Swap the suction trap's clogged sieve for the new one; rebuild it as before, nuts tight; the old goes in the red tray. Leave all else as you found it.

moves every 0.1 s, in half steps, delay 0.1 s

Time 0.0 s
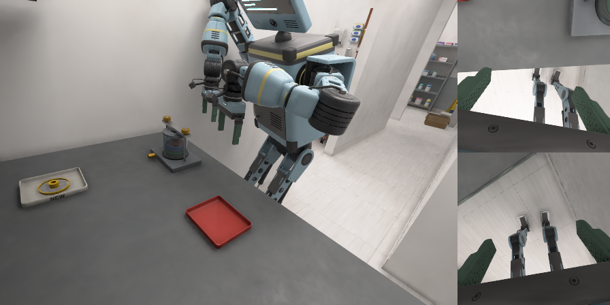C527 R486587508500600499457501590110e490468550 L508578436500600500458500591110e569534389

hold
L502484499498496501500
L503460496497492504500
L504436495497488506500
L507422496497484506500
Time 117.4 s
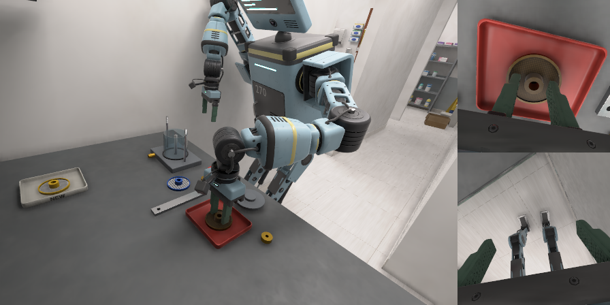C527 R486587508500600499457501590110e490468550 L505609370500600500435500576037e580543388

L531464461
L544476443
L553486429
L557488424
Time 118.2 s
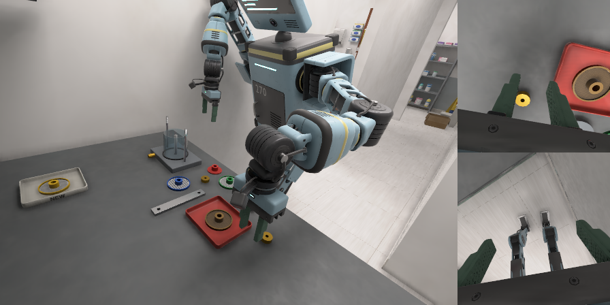C527 R486587508500600499457501590110e490468550 L526598343500600500435500576037e590537386

L535492454
L520496474
hold
hold
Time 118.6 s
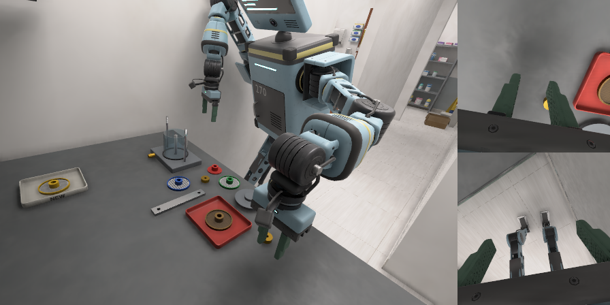C527 R486587508500600499457501590110e490468550 L532596335499600500435499576037e590537386

hold
hold
B500502495
B501506486
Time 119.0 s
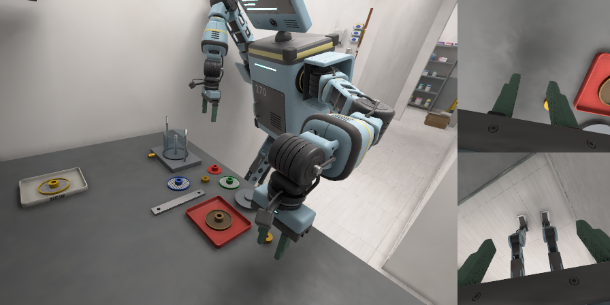C527 R486587508500600499457501590110e490468550 L532597335500600500435500576037e590537386

B502511475
L499502498502498499500 B503516465
B503519456
L499500498500500500500 B504523447
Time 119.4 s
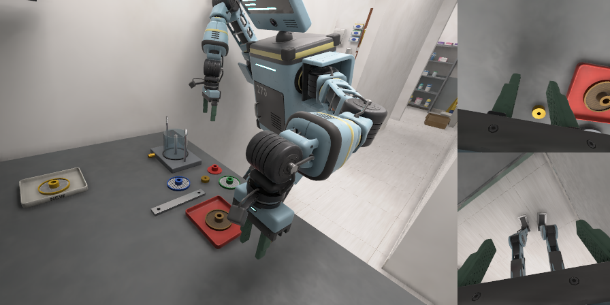C527 R486587510500600499463501593110e493468552 L519596334500600500440500580037e581537381

B505526441
B506528435
B507530430
B507533425
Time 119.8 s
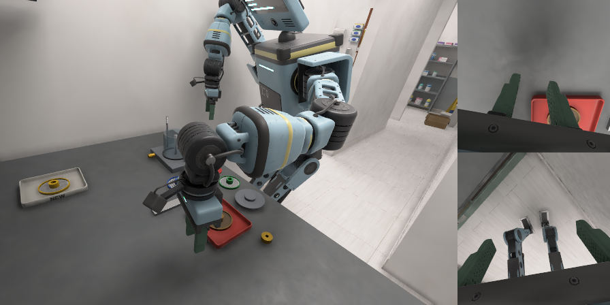C527 R486587516500600499483501599110e503468556 L483596337500600500457500591037e548537369

B507534422
B507533422
B507533422
B507533424
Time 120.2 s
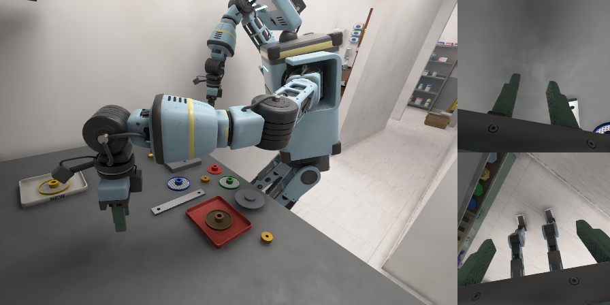C527 R488587521499600499504501600110e511468557 L447596347500600500477500597037e522537366

B507532426
B507530430
B506527437
L501500502 B505524443
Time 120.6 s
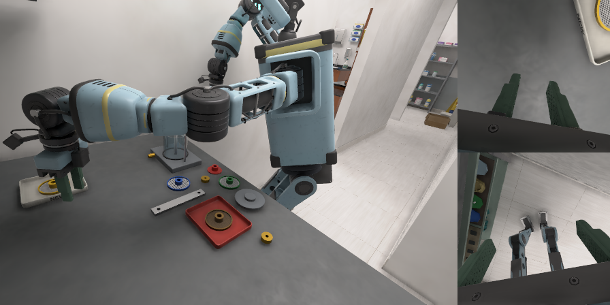C527 R490587527499600499527501596110e521468557 L411596367500600500500500600037e488537368

B504521451
B503518460
B502514469
B501509479
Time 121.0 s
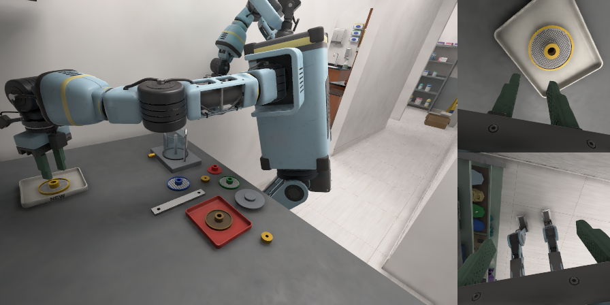C527 R493587531499600500542501591110e529468555 L388597386500600500517500599037e463537374

B501505488
hold
hold
hold
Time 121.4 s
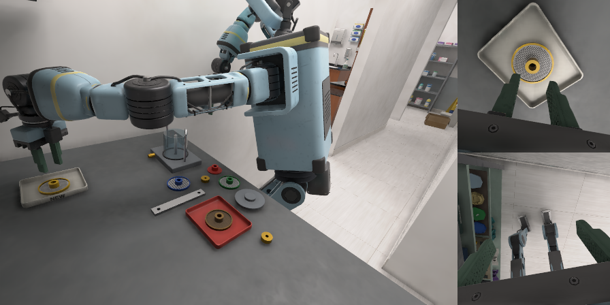C527 R493587532499600500545501589110e530468554 L384597390500600500520500598037e460537376

hold
hold
hold
L495522498
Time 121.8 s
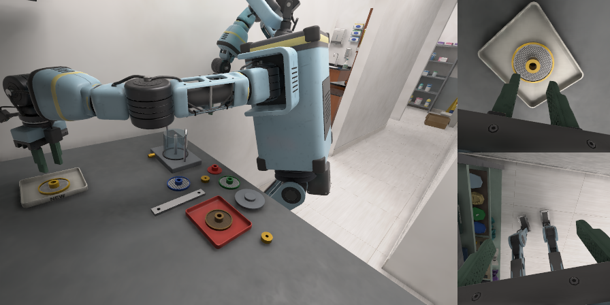C527 R493587532499600500545501589110e530468554 L385597390500600500520500598037e461537375

L489546497
L491556500
L496552500
L500540500
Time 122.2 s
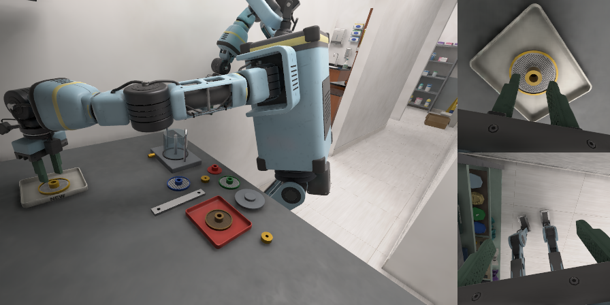C527 R493587532499600500545501589110e530468554 L383606390500600500520500598037e459540378

L500530500
L500516500
hold
hold
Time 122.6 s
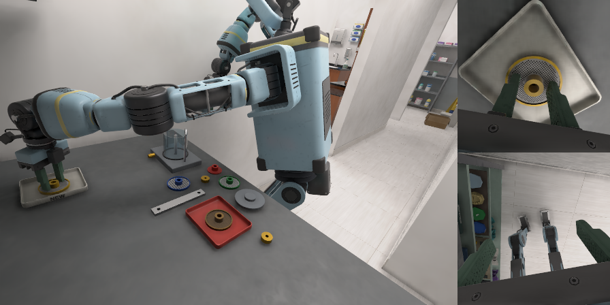C527 R493587532499600500545501589110e530468554 L383612390500600500520500598037e459543380

L500500500500500500463
hold
hold
hold
L500496500
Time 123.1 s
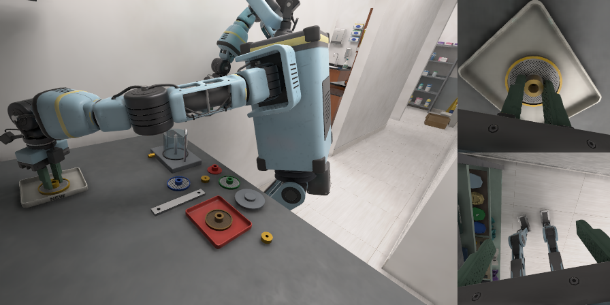C527 R493587532499600500545501589110e530468554 L383612389500600500520500598024e459543380

L500472500
L501448502
L508436516
L520438533
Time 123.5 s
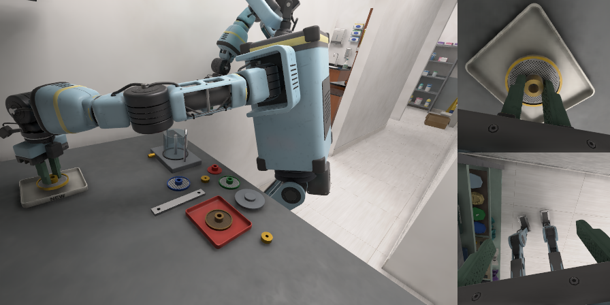C527 R493587532499600500545501589110e530468554 L383606390500600500520500598024e459541378

L531446554
L541456573e510482481
L546460582e507484487
L549462585e503488494
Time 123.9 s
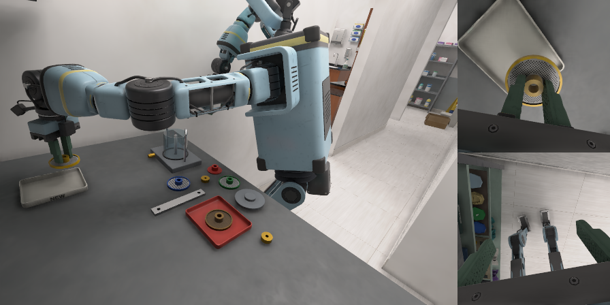C527 R493587532499600500545501589110e530468554 L389594401499600500520500598024e462536373

L548462586
L547462584
L548462586
L547462584
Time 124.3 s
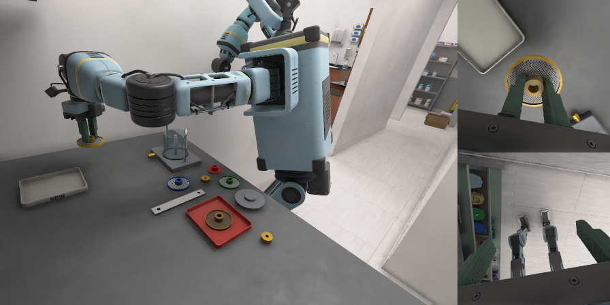C527 R493587532499600500545501589110e530468554 L400585420500600500520500598024e462535373

L547462584
L547462584
L546464582e478490535
L543466577e477488537
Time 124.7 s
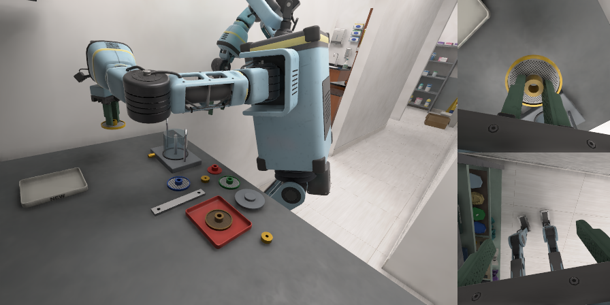C527 R493587532499600500545501589110e530468554 L410576438500600500520500598024e458534379

L536470564
L528478549
L515486528
hold
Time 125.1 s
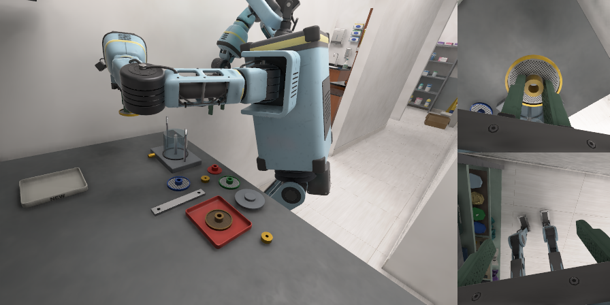C527 R493587532499600500545501589110e530468554 L419570453500600500520500598024e453532386

hold
hold
hold
B500499501
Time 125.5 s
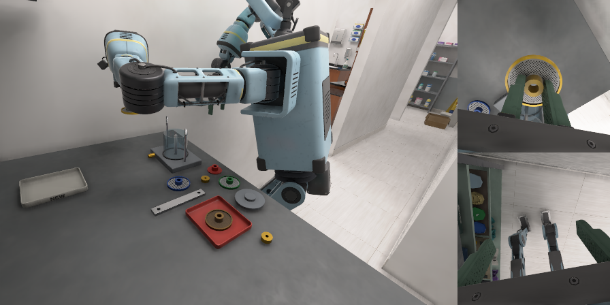C527 R493587532499600500545501589110e530468554 L419569454500600500520500598024e453532387

B500497505
B499493514
B498489525
B498484535
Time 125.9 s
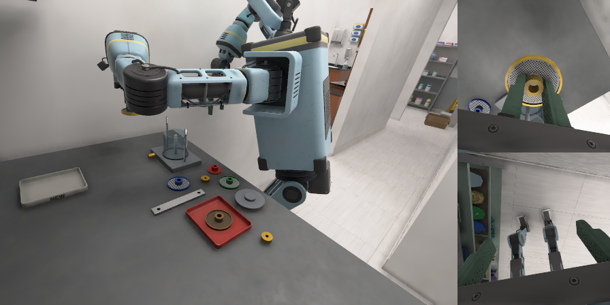C527 R493587531499600500543501590110e529468555 L421570451500600500517500599024e456532386

B498479545
B497475553
B497472559
B497469566
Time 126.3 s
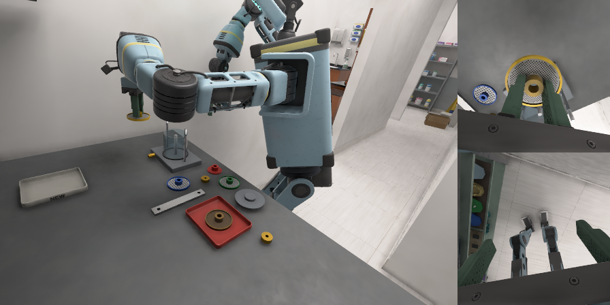C527 R491587528499600500529501596110e524468557 L431569439500600500503500600024e473532379

B497466572
B497464575
B497464576
B497464577
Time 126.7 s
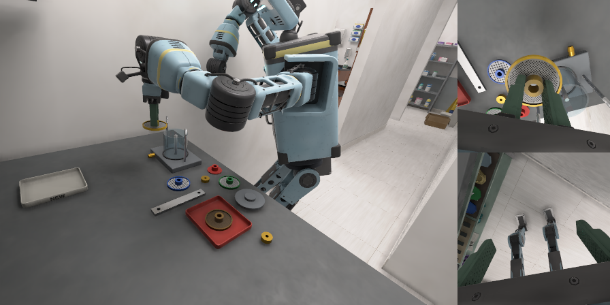C527 R489587524499600499507501600110e515468558 L450569423500600500480500598024e504532375

B497464578
B497464576
B497466571
B497468567
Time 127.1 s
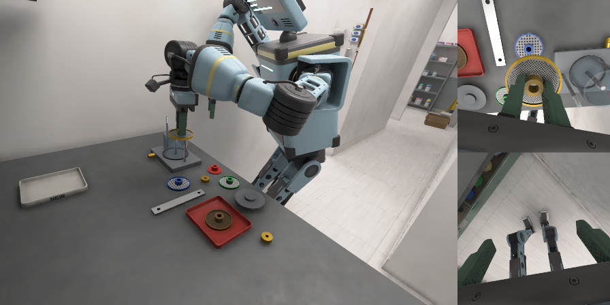C527 R487587518500600499483501599110e504468558 L474569412500600500458500591024e537532377

B497472561
B497475555
B498479546
B498482537
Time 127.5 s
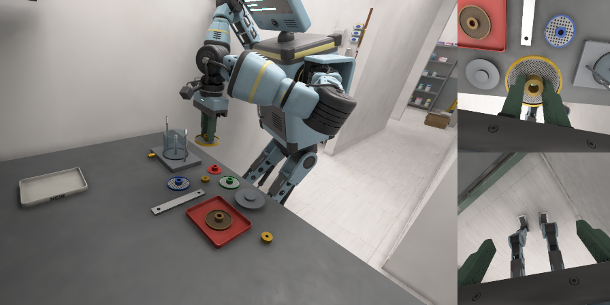C527 R487587514500600499464501593110e495468556 L495569406500600500441500581024e567532386

B498487528
B499492518
B500497507
hold
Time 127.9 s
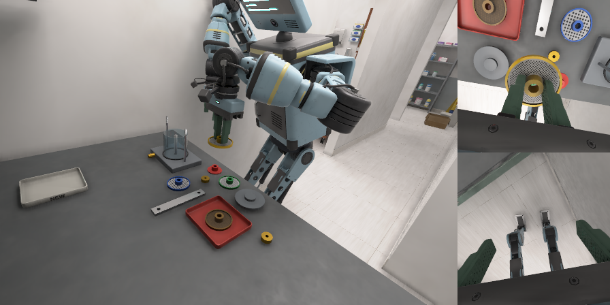C527 R487587512500600499459501591110e493468555 L501569406500600500436500577024e575532390

hold
hold
hold
hold
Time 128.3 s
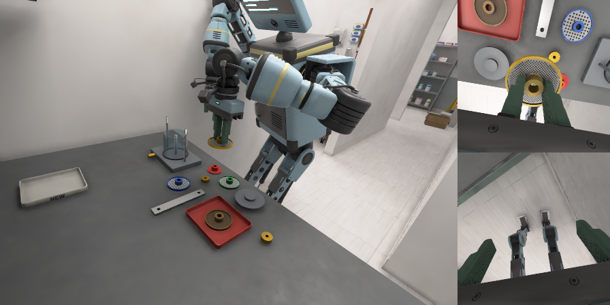C527 R487587512500600499459501591110e493468555 L501569405500600500436500577024e575532390

hold
L481500519
L462500540
L449500557
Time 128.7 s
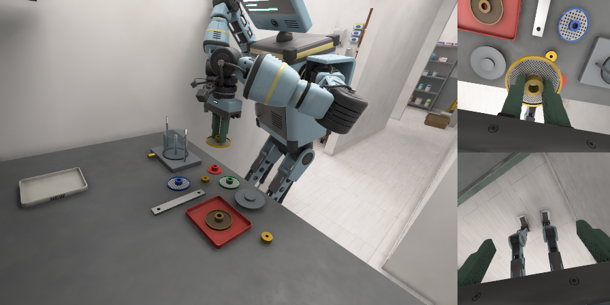C527 R488587512500600499459501591110e493468555 L498569408500600500436500577024e573532390

L442500565
L437500569
L437500569500498500500
L436500572e428482538
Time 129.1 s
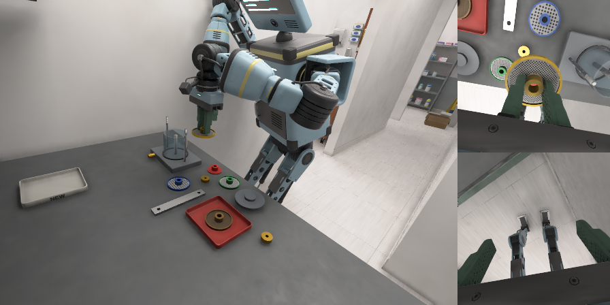C527 R487587512500600499459501591110e493468555 L485569422500600500436500577024e558533395

L435500570e433470540
L435500570e432480547
L437502569499498503500e434494551
L440502566e438496553
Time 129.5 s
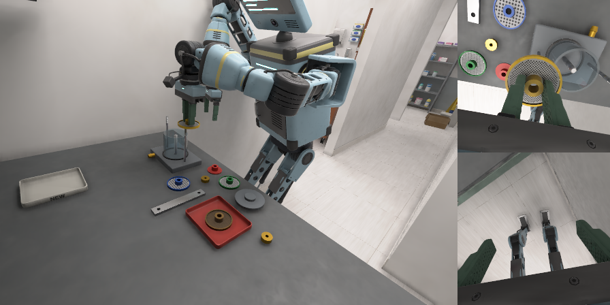C527 R487587512500600499459501591110e493468554 L471570438501600500435500576024e542529405

L448508559
L459518547
L471534531
L485544515
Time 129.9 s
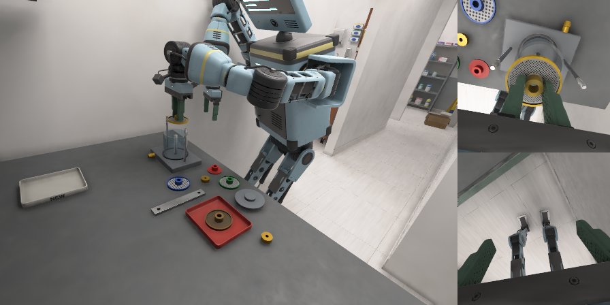C527 R487587512500600499459501591110e493468555 L460574451500600500435500576024e529531417

L496546505
L500530500
L502510499
hold
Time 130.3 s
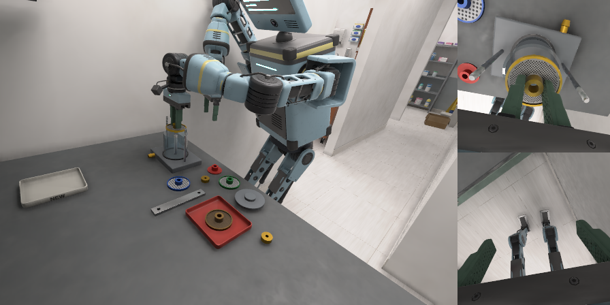C527 R487587512500600499459501591110e493468555 L459580451500600500435500576024e529534417

hold
L500520496
L499538494
L500536496
L499522498
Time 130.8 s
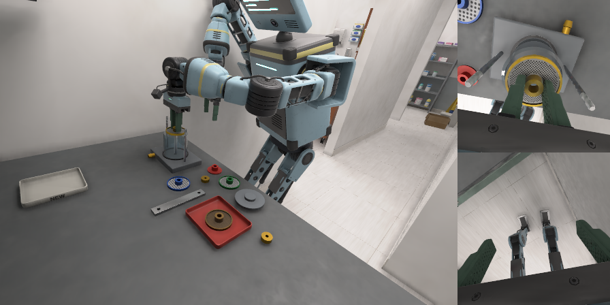C527 R487587512500600499459501591110e493468555 L459585450500600500435500576024e529536417

hold
hold
L500500500
L500500500
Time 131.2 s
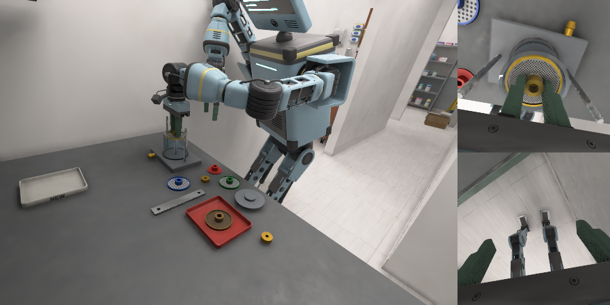C527 R487587512500600499459501591110e493468555 L459588450500600500435500576024e529538417

L500504500
L500520500
L500540500e501512502
L500552500
